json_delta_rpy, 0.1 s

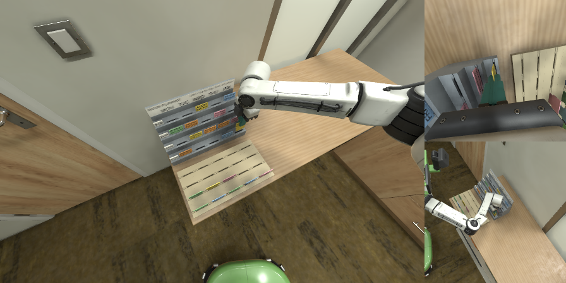R 862 32 85, 0 0 -100, -93 -37 0, 1. Base. Head -4 62. Camera 507 190 595, 47 -4 -88, -8 -100 0

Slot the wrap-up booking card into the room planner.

{"arm": {"position": {"x": -0.1, "y": -0.4, "z": -0.4}, "grip": 0.00}}
